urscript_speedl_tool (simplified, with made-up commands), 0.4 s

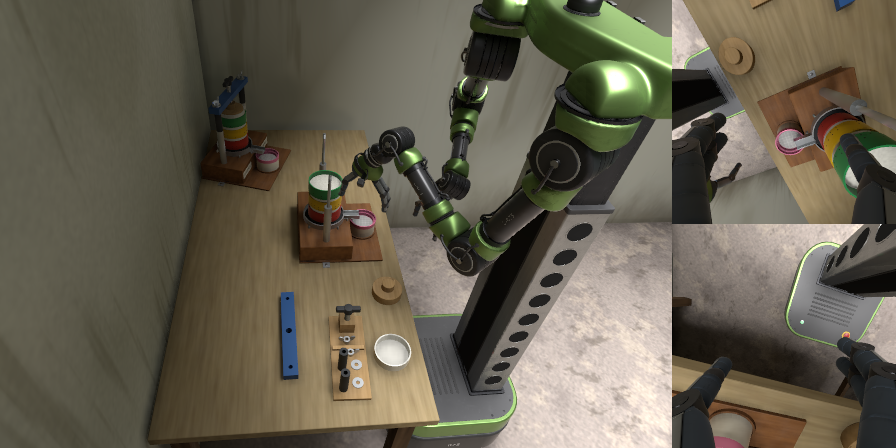R 381 1060 1167, 0 100 0, 46 0 -89, 115, tips 0 -67 145, 12 65 147, -12 65 147. L 134 864 1054, 0 100 1, -92 0 39, 124, tips 0 71 145, 12 -70 147, -12 -70 146. Base. Camera 1135, 4 68 73, 100 -6 0

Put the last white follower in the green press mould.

right: speedl(in_tool([0.000, 0.000, 0.000, 0.00, 0.00, 0.00]), a=5)
right: rq_move(22)
right: set_thumb([0.000, 0.000, 0.000])
right: set_index([0.000, 0.000, 0.000])
right: set_middle([0.000, 0.000, 0.000])
left: speedl(in_tool([0.176, -0.140, 0.073, -0.04, 0.01, -0.40]), a=5)
left: rq_move(4)
left: set_thumb([0.000, 0.000, 0.000])
left: set_index([0.000, 0.000, 0.000])
left: set_middle([0.000, 0.000, 0.000])
set_base([0.000, 0.000, 0.000])
